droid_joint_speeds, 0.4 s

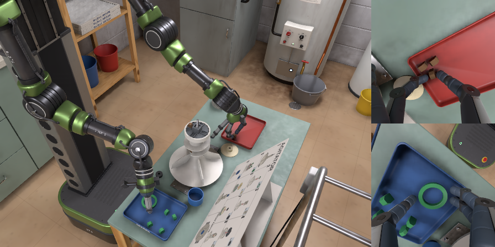R joints -7 -3 79 -40 -63 -102, 463 -236 761, -1 1 -100, -55 83 1, 65, tips 0 -42 145, 12 41 147, -12 40 147. L joints -7 33 29 -46 -49 -95, 646 209 769, 0 0 -100, 64 77 0, 58, tips 0 15 145, 12 -103 128, -12 -16 147. Torso joints 736. Base. Camera 814 -680 1722, -29 64 -71, 91 41 0

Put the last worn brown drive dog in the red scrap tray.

[0.00, 0.00, 0.00, 0.00, 0.00, 0.00, 0.48, 0.000, 0.000, 0.000, 0.000, 0.000, 0.000, 0.000, 0.000, 0.000, 0.00, -0.25, 0.71, 0.24, -0.34, -0.40, 0.54, 0.000, 0.000, 0.000, 0.000, 0.000, 0.000, 0.000, 0.000, 0.000, 0.000, 0.000, 0.000, 0.000]
